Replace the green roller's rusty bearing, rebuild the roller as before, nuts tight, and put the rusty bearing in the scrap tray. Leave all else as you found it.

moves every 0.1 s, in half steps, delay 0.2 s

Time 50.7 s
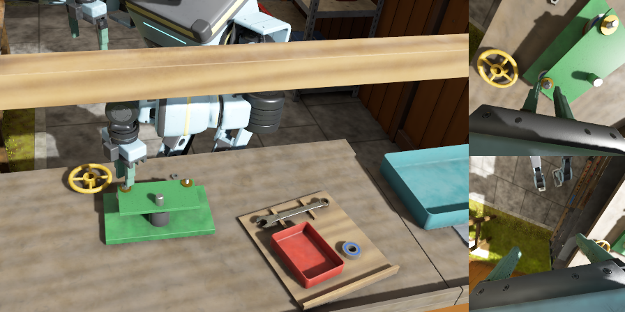C539 R416685586501600500578499437110e359666625 L455722487500600500568500427027e530670501

L501514498
hold
L500500500
hold
L500500500500500500473
L500500500
hold
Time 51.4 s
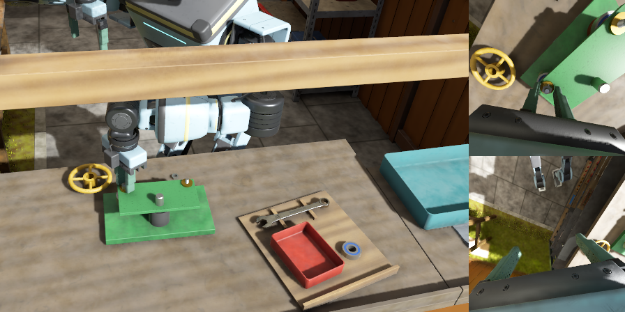C539 R416685586501600500578499437110e359666625 L455726487500600500570500429027e530673501

hold
hold
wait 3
L500500500502452501500
L500500500502406501500
L500500500502390501500e502492501
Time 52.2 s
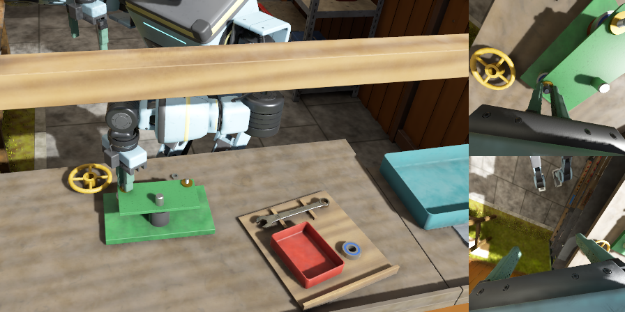C539 R416685586501600500578499437110e359666625 L455726487500600500573500431016e530673501

L499500502502388501500
L499500502502386501500
L499500502502386501500
L499500502502388501500e500496500
L499500502502388501500
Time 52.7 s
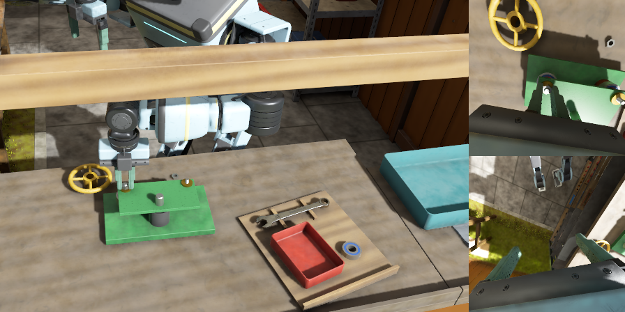C539 R416685586501600500578499437110e359666626 L455726487500600500597500526016e530672501

L499500502500386500500
L497500500502386501500e502494501
L497500500500388503500
L497500500500388503500
L497500500502388501500
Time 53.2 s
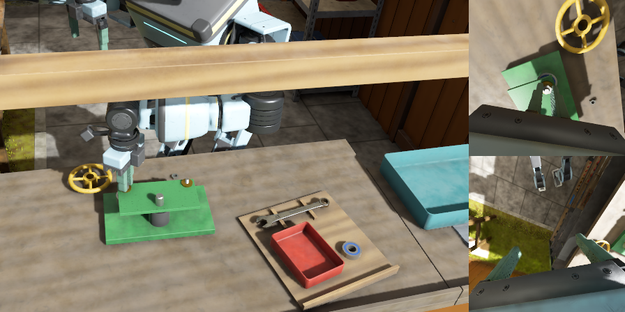C539 R416685586501600500578499437110e359666626 L455726487500600500526500597016e530671501

L497500500502388501500e497492500
L497500500502390501500
L498500499502388501500
L498500499502388501500
L498500499502388501500e502492501
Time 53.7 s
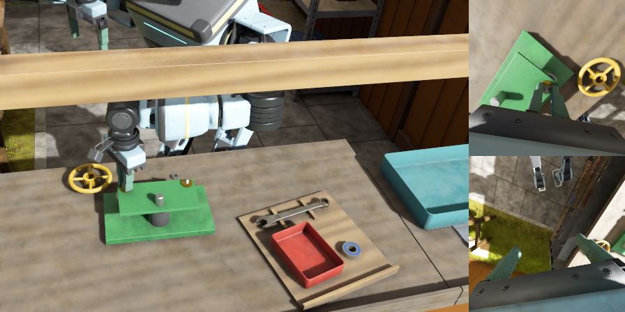C539 R416685586501600500578499437110e359666626 L455726487500600500430500571016e530669501

L498500499500388503500
L498500499499388502500
L498500499502386501500
L498500499502388501500e499488502
L498500499502390501500
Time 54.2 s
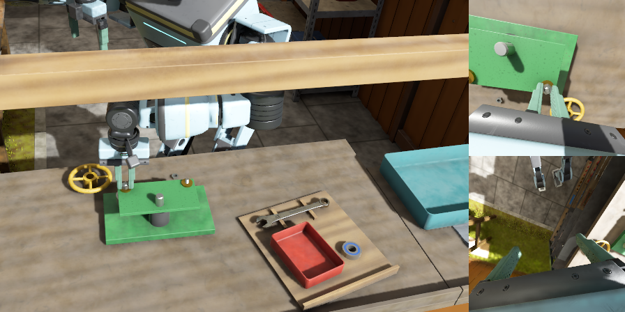C539 R416685586501600500578499437110e359666625 L455726487500600500403500475016e530668501

L498500499500390500500
L498500499500388500500
L500500500502394501500
L500500500500434503500
L500500500500476500500
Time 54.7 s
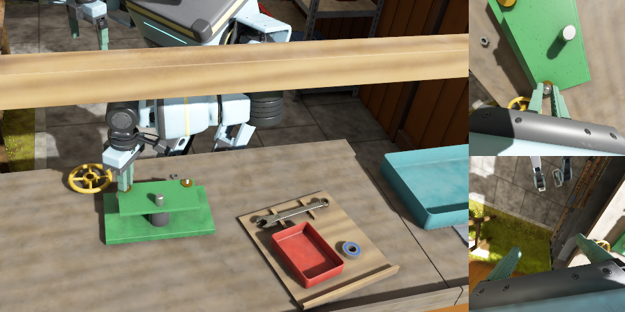C539 R416685586501600500578499437110e359666626 L455726487500600500472500404016e530666501

L500500500500496500500
hold
L500500500500500500511
hold
hold
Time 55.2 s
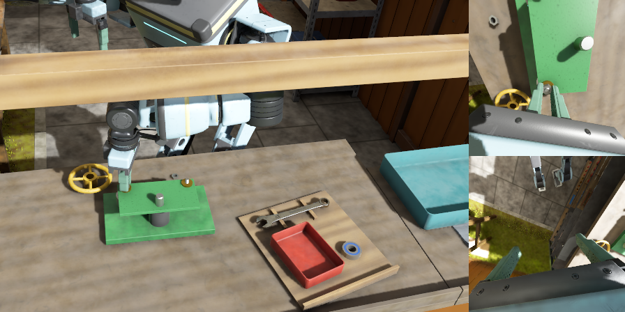C539 R416685586501600500578499437110e359666626 L455726487500600500491500400016e530666501

hold
L500500500500510500500
L500500500500550500500
L500500500498592499500e500500500
L500500500498612499500
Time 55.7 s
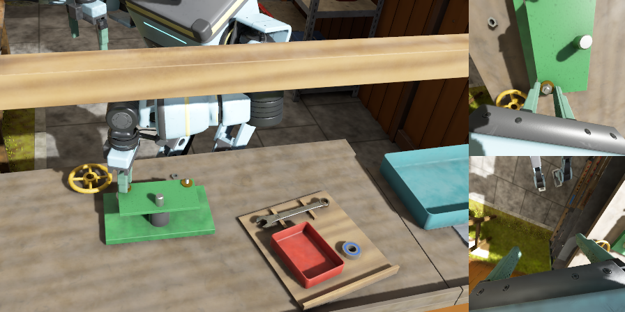C539 R416685586501600500578499437110e359666626 L455726487500600500484500401027e530666501

L498498499498616499500
L500500500498618499500
L500500500500618500500
L500502500500618500500e498504499
L500500500498616499500
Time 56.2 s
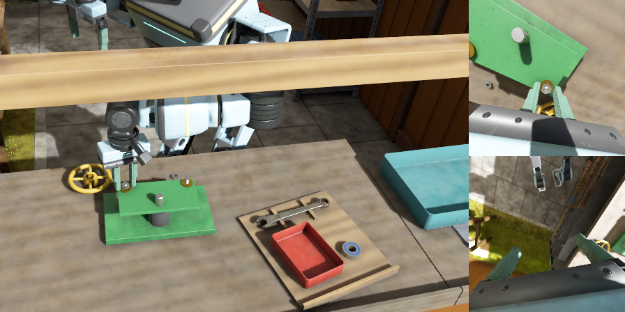C539 R416685586501600500578499437110e359666626 L455726487500600500407500464027e530668501

L500498500498618499500
L500498500498618499500
L500502500500616500500e504500501
L500500500500618500500
L500500500498618499500
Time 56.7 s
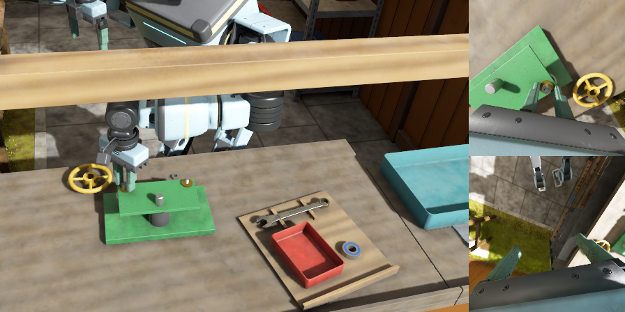C539 R416685586501600500578499437110e359666625 L455726487500600500425500566027e530670501

L500502500498618499500
L500500500500618500500
L500500500500616500500e504498501
L500500500498616499500
L500500500498618499500
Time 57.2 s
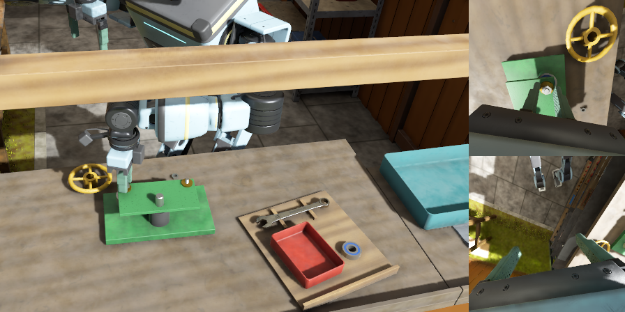C539 R416685586501600500578499437110e359666626 L455726487500600500524500597027e530671501

L500500500500618500500
L500500500500618500500
L500500500498618499500e500500500
L500500500498618499500
L500500500498616499500
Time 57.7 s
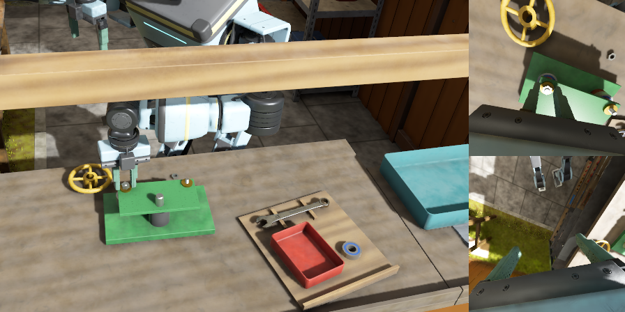C539 R416685586501600500578499437110e359666626 L455726487500600500597500524027e530672501

L500500500500608500500
L500500500500568500500
L500500500500526500500
L500500500
hold
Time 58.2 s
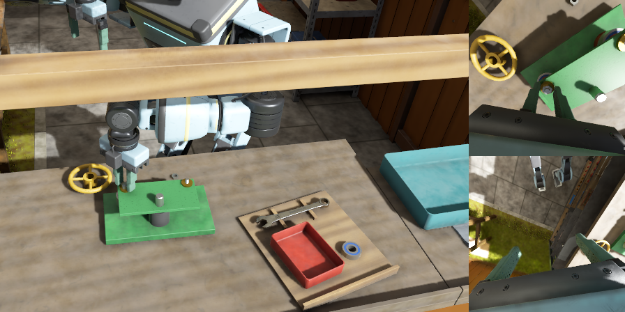C539 R416685586501600500578499437110e359666625 L455726487500600500582500443027e531673501

L500500500500498500473
hold
hold
hold
hold
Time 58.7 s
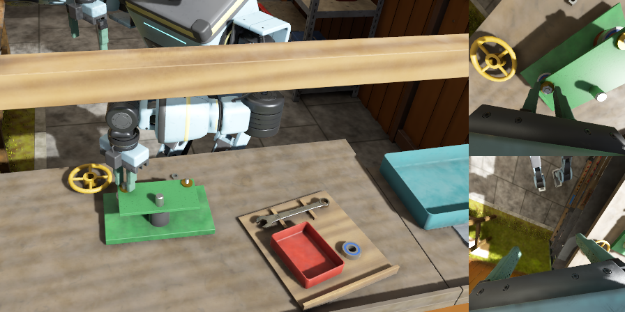C539 R416685586501600500578499437110e359666625 L455726487500600500582500443027e531673501

hold
hold
hold
L500500500500492500500
L500500500500452500500e502492501
L500500500500408500500
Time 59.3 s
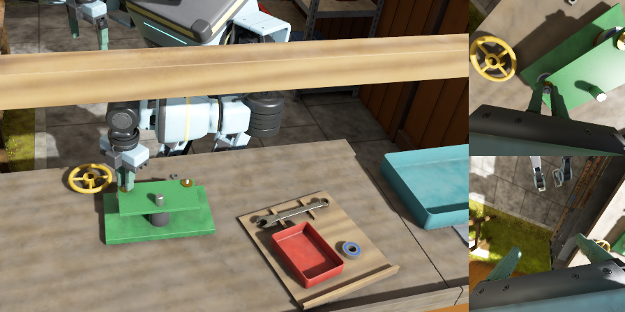C539 R416685586501600500578499437110e359666625 L455726487500600500582500443016e531673501

L500500500502388501500
L500500500502384501500
L500500500502382501500e502490501
L500500500502382501500
L498500499502382501500
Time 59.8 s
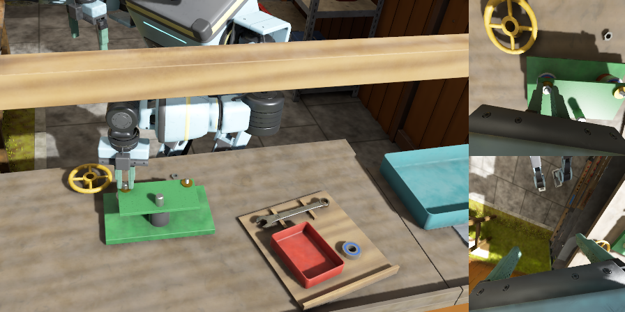C539 R416685586501600500578499437110e359666626 L455726487500600500599500516016e530672501

L498500499502382501500
L498500499500382500500
L500500500500382500500
L500500500500384503500e500492500
L498500499500382503500
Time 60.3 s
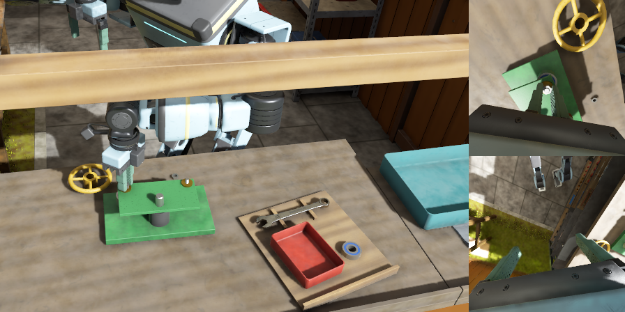C539 R416685586501600500578499437110e359666626 L455726487500600500530500595016e530671501

L498500499502382501500
L498500499502384501500
L498500499502382501500e497492500
L498500499500382500500
L498500499500382500500
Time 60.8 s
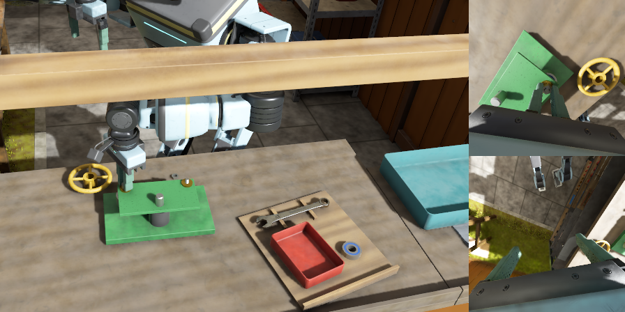C539 R416685586501600500578499437110e359666626 L455726487500600500430500571016e530670501

L498500499502382501500
L498500499502384501500e502492501
L498500499500382503500
L498500499499382502500
L498500499500384500500
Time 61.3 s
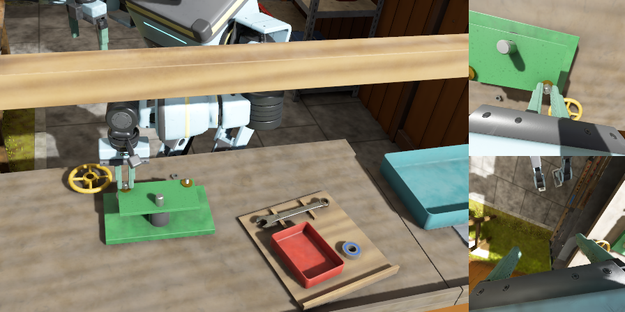C539 R416685586501600500578499437110e359666626 L455726487500600500405500470016e530668501

L498500499502384501500e499488502
L498500499502392501500
L498500499502430501500
L498500499500474500500
hold
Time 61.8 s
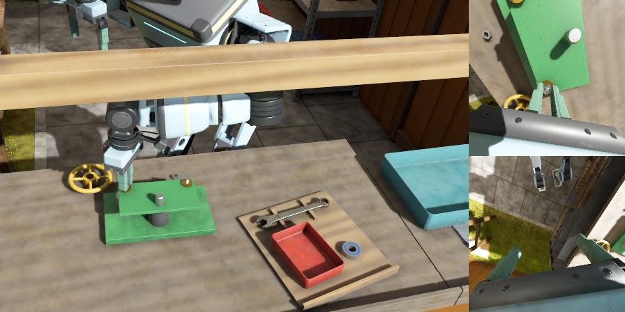C539 R416685586501600500578499437110e359666626 L455726487500600500480500402016e530666501

hold
L498500499499500502511
hold
L500500500500502500500
hold
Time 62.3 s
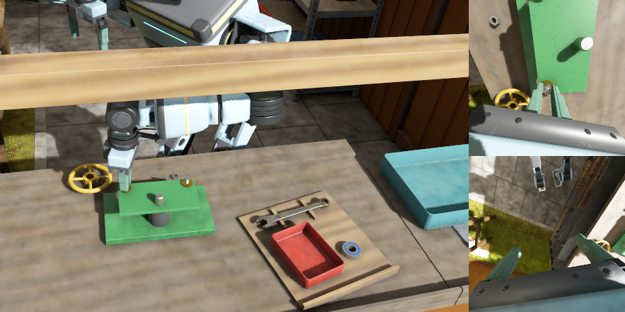C539 R416685586501600500578499437110e359666626 L455726487500600500492500400024e530666501

L499500502500508500500
L500500500500548500500
L500500500500592500500
L502500501498612499500
L500500500498616499500e500500500
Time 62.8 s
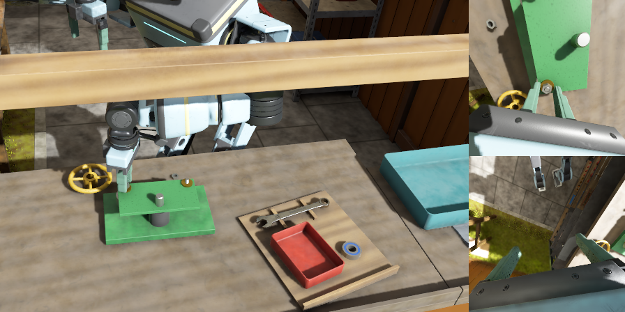C539 R416685586501600500578499437110e359666626 L454726487500600500477500403027e530666501

L500500500498618499500
L500500500498618499500
L500500500498618499500
L500500500498618499500
L500500500500616500500e498504499
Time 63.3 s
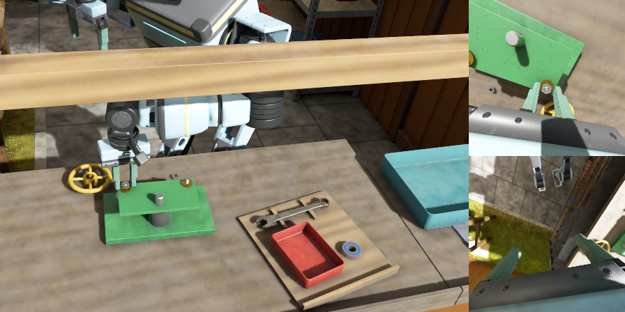C539 R416685586501600500578499437110e359666626 L455726487500600500404500474027e530668501

L500500500500618500500
L500500500498618499500
L500500500498618499500e500502500
L500500500498618499500
L500500500498618499500
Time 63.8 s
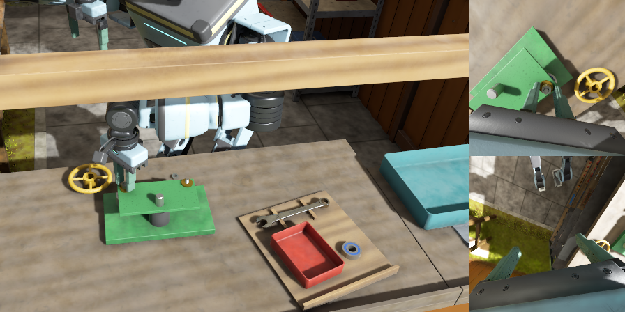C539 R416685586501600500578499437110e359666625 L455726487500600500432500574027e530670501

L500502500500618500500
L500500500500618500500e500500500
L501500498498618499500
L500500500498616499500
L500502500500616500500
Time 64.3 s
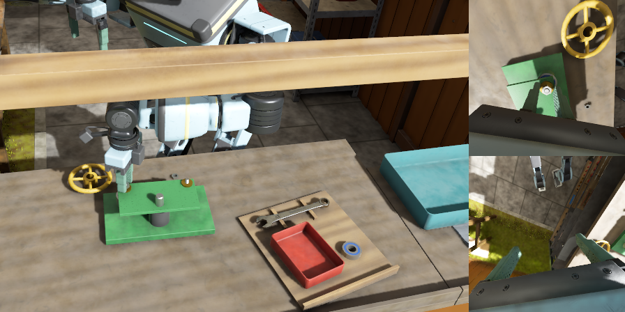C539 R416685586501600500578499437110e359666626 L455726487500600500534500594027e530671501

L500500500500616500500
L500500500498618499500e500500500
L500500500498618499500
L500498500498618499500
L500500500498610499500
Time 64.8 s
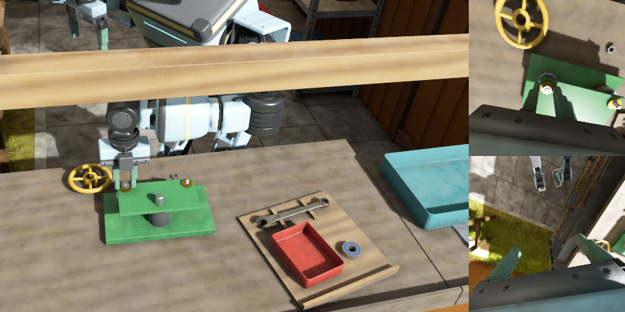C539 R416685586501600500578499437110e359666626 L455726487500600500599500514027e531672501

L500500500500568500500
L500500500500524500500
hold
hold
L500500500500500500473
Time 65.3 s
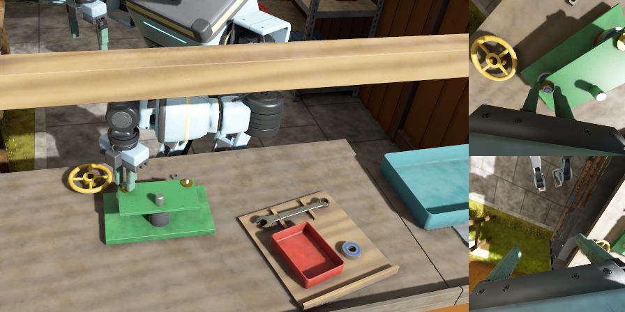C539 R416685586501600500578499437110e359666626 L455726487500600500582500443027e531673501

hold
hold
hold
L500500500500474500500e502490501
L500500500502428501500
